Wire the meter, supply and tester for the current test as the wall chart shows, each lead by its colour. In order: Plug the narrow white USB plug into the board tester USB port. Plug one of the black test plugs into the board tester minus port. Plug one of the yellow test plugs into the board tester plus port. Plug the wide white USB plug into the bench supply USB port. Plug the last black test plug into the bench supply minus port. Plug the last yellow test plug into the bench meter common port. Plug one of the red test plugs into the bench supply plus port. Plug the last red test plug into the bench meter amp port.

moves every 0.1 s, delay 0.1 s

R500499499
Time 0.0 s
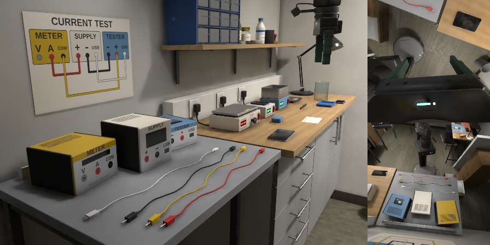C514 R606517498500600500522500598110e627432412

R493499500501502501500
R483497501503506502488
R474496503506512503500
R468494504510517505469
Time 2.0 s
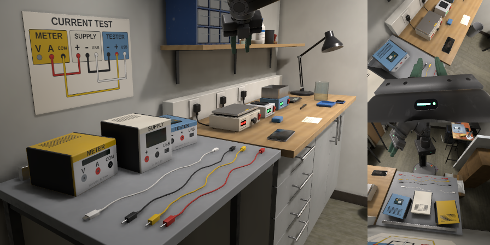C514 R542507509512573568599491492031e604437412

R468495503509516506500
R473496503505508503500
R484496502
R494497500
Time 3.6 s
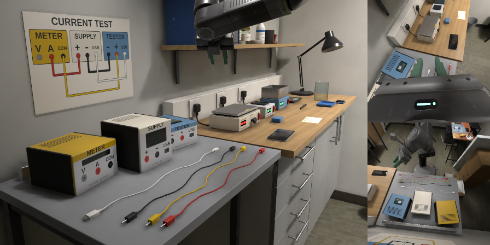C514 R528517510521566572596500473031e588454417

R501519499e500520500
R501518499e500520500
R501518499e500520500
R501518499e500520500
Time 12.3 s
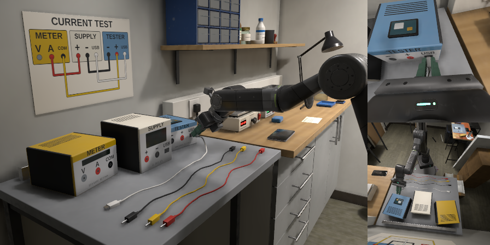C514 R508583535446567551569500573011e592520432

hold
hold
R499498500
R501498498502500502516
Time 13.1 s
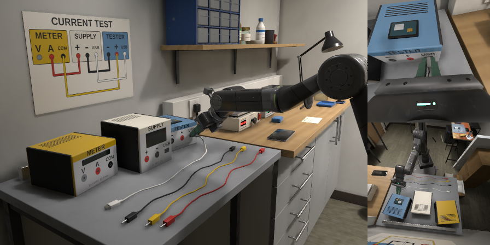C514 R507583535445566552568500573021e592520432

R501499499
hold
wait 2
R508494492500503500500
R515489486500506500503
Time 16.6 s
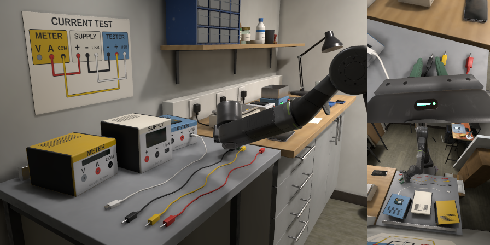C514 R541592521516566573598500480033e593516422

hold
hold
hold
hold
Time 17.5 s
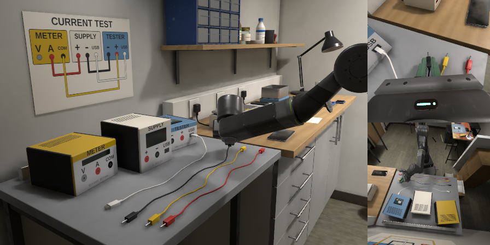C514 R538586520510566574599500487011e595515420

R480479491500482503500
R477483490500482503500
R474488489500482503500
R473492488499482503500
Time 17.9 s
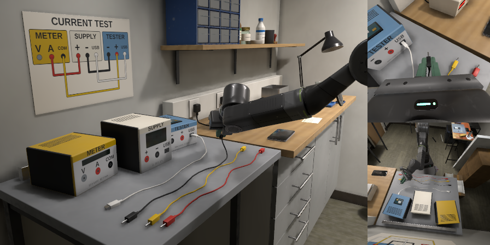C514 R529578517488566574599504513011e600511416

R473495487499482503500
R472498487499482502500
R472501487499482502500
R472503487499482503500
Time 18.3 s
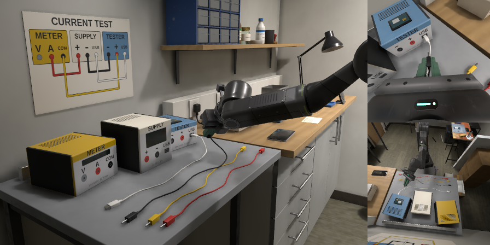C514 R516577512467566567592508538011e601510414

R473503488499482503500
R473504490499482502500
R473507494498482502500
R474510499498483502500
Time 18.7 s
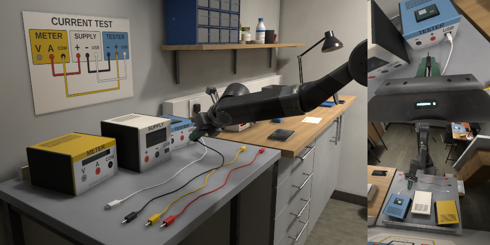C514 R504579507448566554578511561011e599511415

R478510506499488501500
R483508511500493501500
R491504508
R498500502
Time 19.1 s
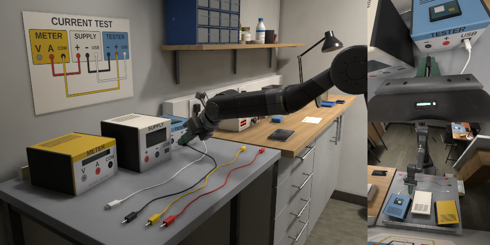C514 R495584511439565545568514572011e593515421

hold
hold
R498499502
R495498505
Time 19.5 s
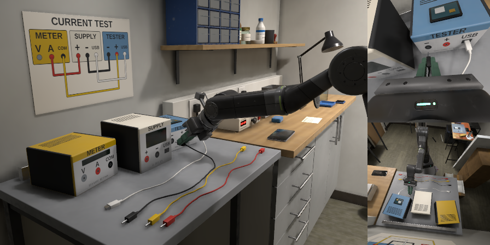C514 R495583511439565545568514572011e592516421

R494498506
R495499505
R495498505
R495499505
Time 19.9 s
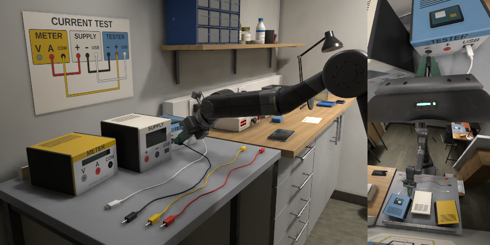C514 R492583513439565545568514572011e590518423

R494499505
R493498506
R493498506
R493499506
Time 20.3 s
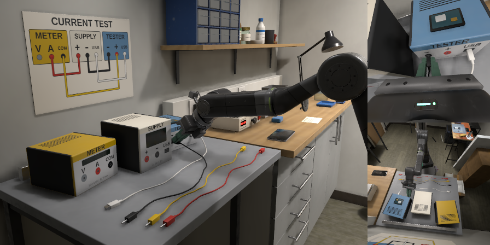C514 R490583516440566544568514572011e588520425

R493499506
hold
hold
R498499501
R500499499501500501516
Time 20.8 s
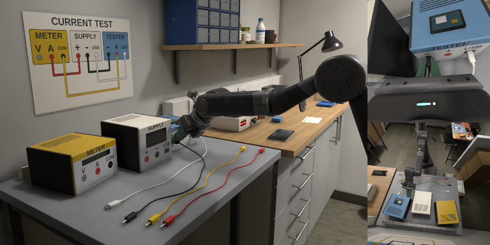C514 R489583516440567544568514572011e587521426

R501499499
hold
hold
hold
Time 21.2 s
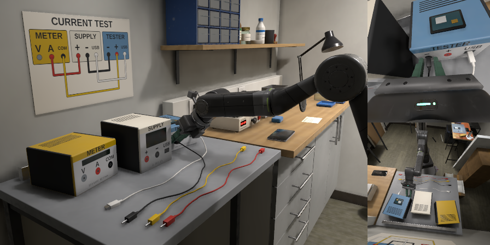C514 R489583516439566545568514572027e587520426

R501498498
hold
hold
hold
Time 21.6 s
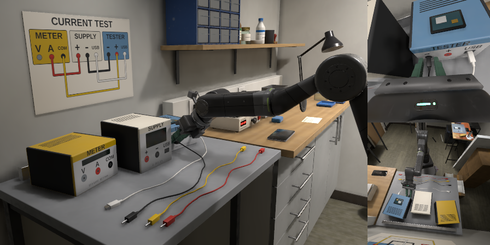C514 R489583516439566545568514572027e587520426

R507488497500502500500
R515478495501506500511
R526475495502511499500
R535480496502516498500
R540486498501518498500
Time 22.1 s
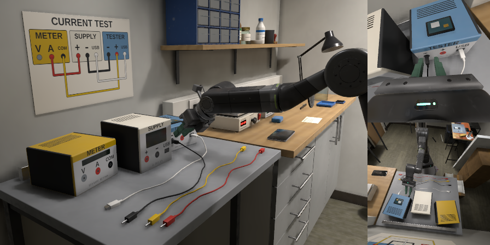C514 R495576515444566551574512566037e592516421

R541491500501518497500
R542496502501518497500
R543498502502519497500
R544500502502519497500
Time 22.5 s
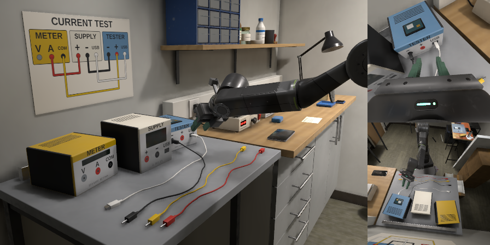C514 R513572515462567564589509544038e600511416

R543503501501519497500
R543506501500519497500
R542508501500518497500
R541512501500518497500
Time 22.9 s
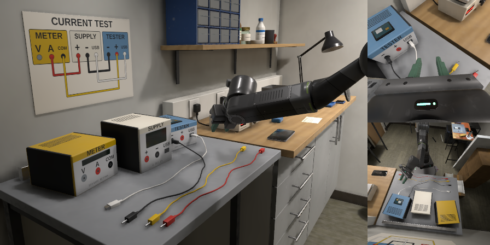C514 R531574516484567573598504518038e604509413

R539515501500518497500
R532515500500514498500
R524513499500509499500
R514507499
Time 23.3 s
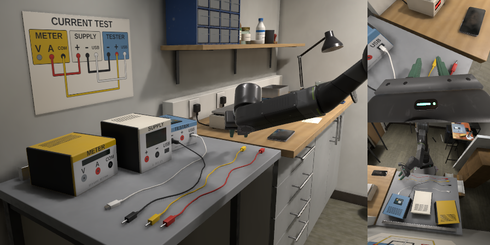C514 R547580517504567574600500494038e606509414

hold
hold
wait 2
R500512505
R501524511
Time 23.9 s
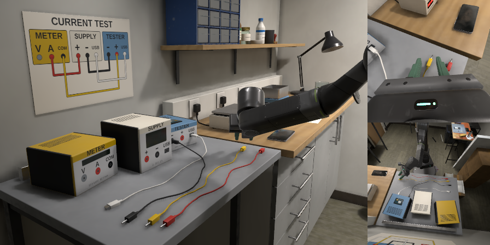C514 R551582517507567574600500490038e606509414

R501525510
R501517504
R501509500
hold
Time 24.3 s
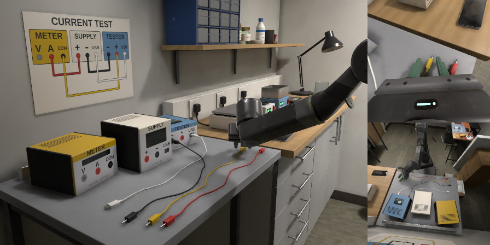C514 R551591520507567574600500490038e603511418

hold
R500499499500500500462
hold
hold
hold
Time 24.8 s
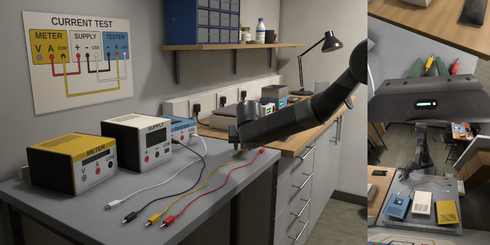C514 R551592520507567574600500490037e602511419

hold
hold
hold
hold
R496488499500497500500
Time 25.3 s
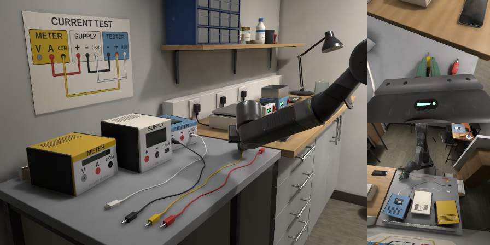C514 R551592520507567574600500490011e602511419

R490477499500493500500
R484472498501488500500
R479474497501484500500
R475478496500482500500
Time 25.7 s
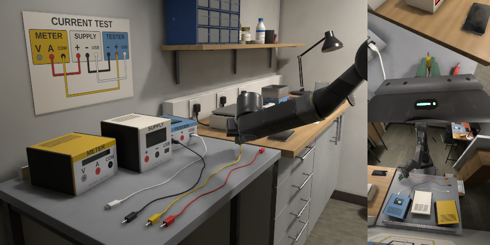C514 R546585520500567575600500500011e605510416

R471483496500481500500
R468490495500481500500
R467494494500481501500
R466498493500482501500
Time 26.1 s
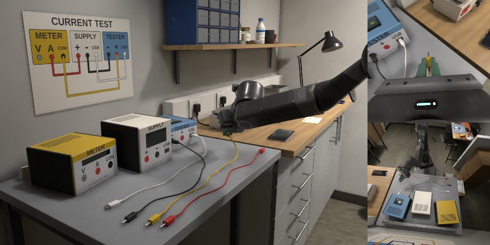C514 R534578519480567572596499527011e606509415

R466501493500482500500
R466503494500481500500
R467504496500481500500
R469507499500481500500
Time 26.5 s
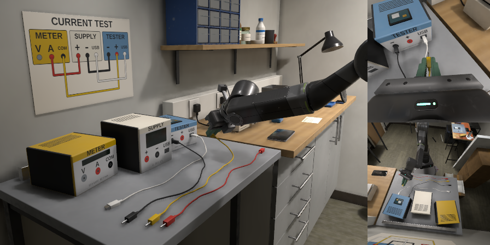C514 R519578516461567563585500553011e602510416

R471510503500482501500
R476510509500488500500
R482508512500494500500
R490504508
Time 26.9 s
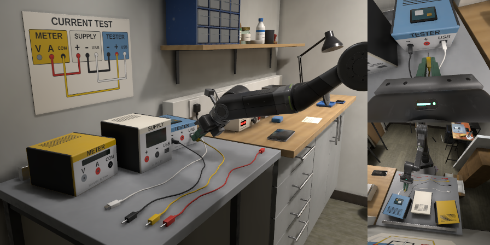C514 R506582518447567552570500571011e596515422

hold
hold
hold
R498500502500500499500
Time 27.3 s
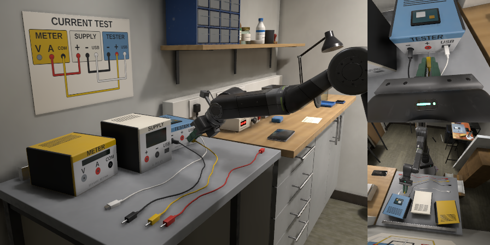C514 R504583520446567551569500573011e594516424

R495500505499500499500
R494500505
R495498504
R495498504
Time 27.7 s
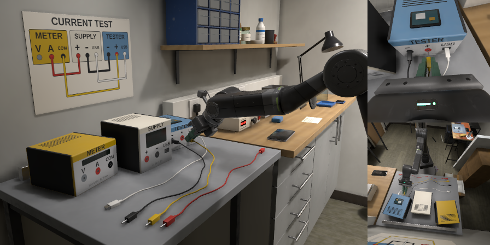C514 R502584522447568551569500573011e592518426

R494499505
R494499505
R494499506
R493499507
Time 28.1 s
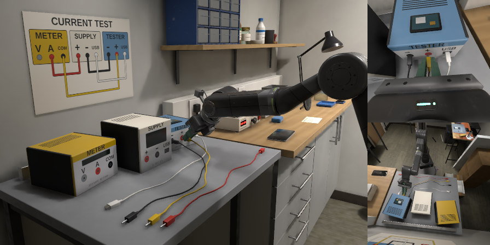C514 R500584524447568550569500572011e589520428

R493499506
R493499506
hold
hold
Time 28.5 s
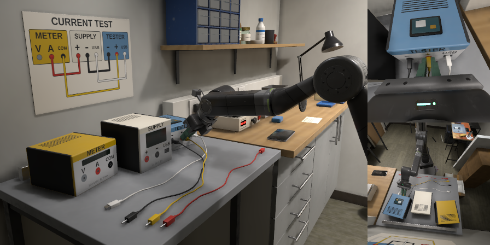C514 R498584526447569550569500573011e588521429

R498499501
R500499499501500501516
R501499499
hold
hold
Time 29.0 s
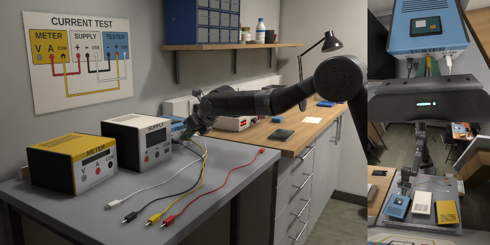C514 R498584526447568550569500573021e588521429

hold
hold
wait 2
R501498498
hold
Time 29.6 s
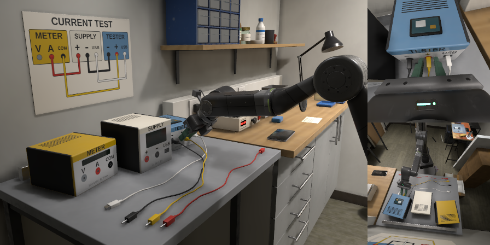C514 R498584526447568550569500573027e588521429

hold
hold
R509492490501497500500
R517484479501494500510
R521476465500490501500
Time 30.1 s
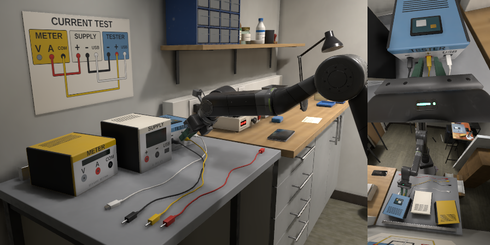C514 R499583524446568550568500574027e590520427

R519476456500486501500
R512477449500483500500
R503480444500482500500
R493484442500482500500
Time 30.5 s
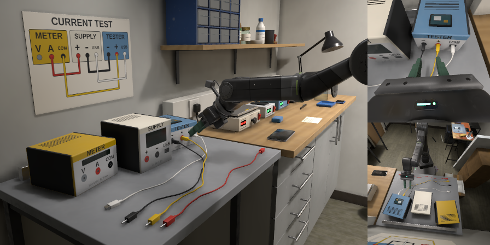C514 R507573507437567539553500585037e603510417

R486488442500482500500
R479492444500482500500
R474494445499482500500
R470497446499482500500
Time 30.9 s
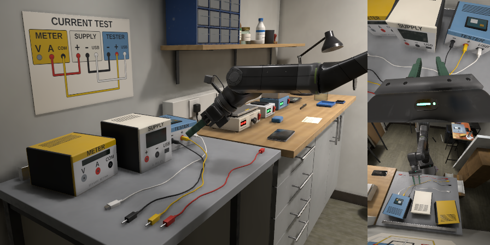C514 R501568483429566522529499596037e609507408

R467499448500482501500
R466500449500482501500
R466502450499482501500
R465504451499482501500
